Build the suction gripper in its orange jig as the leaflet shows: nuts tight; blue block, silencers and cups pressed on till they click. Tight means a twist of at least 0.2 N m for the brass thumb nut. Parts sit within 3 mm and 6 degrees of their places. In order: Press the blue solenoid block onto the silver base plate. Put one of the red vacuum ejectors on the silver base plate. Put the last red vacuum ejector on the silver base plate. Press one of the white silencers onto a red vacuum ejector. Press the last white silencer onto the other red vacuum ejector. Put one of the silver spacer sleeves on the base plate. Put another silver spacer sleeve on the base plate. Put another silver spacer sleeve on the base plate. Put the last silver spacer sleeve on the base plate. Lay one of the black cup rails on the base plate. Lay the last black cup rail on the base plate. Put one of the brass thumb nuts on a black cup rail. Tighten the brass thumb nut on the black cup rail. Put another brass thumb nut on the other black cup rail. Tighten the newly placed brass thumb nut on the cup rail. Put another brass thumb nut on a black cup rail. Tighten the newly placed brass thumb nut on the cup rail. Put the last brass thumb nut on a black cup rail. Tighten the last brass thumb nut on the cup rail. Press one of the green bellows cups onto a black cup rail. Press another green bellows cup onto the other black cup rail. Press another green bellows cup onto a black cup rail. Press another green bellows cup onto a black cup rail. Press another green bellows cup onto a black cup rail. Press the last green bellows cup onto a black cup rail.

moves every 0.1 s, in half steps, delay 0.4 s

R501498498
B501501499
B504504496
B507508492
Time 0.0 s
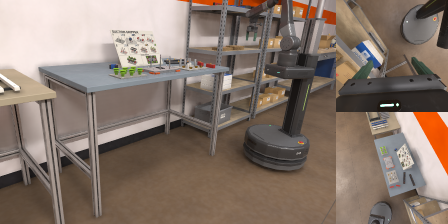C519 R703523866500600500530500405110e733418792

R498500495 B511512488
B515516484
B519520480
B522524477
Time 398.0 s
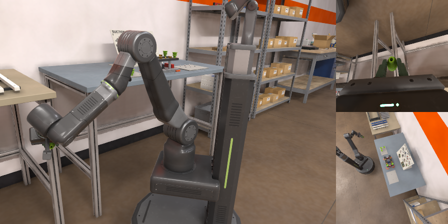C519 R396608454471570565409500459027e475517458

R500458500e500458500
R502456501e500458500
R501456503e500458500
R501458503e500458500
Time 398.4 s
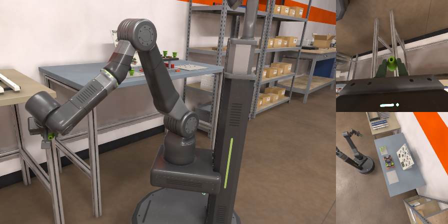C519 R396599455471570566409500459027e475508458

R502456501e500458500
R502456501e500458500
R502458501e498460499
R501458503e500460500
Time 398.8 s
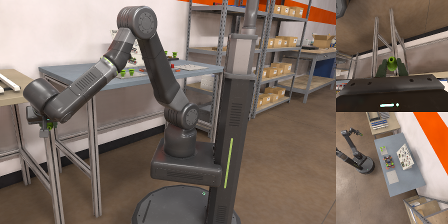C519 R396590455471570565409500459027e475498458

R502458501e500460500
R502458501e500460500
R502458501e500460500
R501460503e498460499
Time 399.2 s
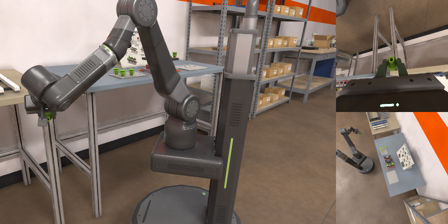C519 R396581455471570566409500459027e475489458

R501458503e498460499
R502458501e500460500
R502458501e500460500
R502458501e498460499
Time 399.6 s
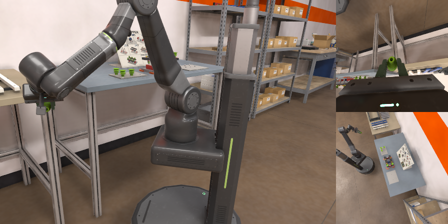C519 R396572455471570565409500459027e475481458

R501458503e500458500
R502458501e500460500
R502458501e500460500
R502456501e500460500
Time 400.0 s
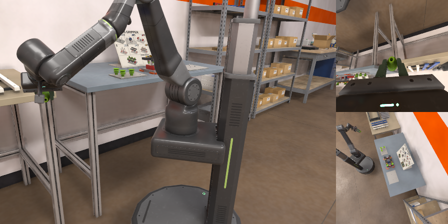C519 R396563455471570565409500459027e475472458

R501458503e500460500
R501460503e498460499
R502462501e497460496
R502466501e497460496
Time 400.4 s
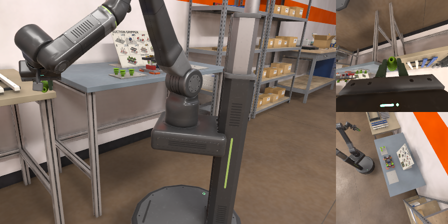C519 R396554454471570565409500459027e475463458

R502472501e497468496
R501478503e498476499
R501484503e500486500
hold
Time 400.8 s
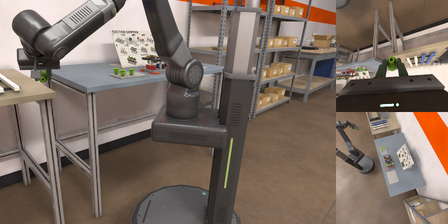C519 R396546454471570566409500459027e475454458

hold
R502496501
B501498497
B505491491
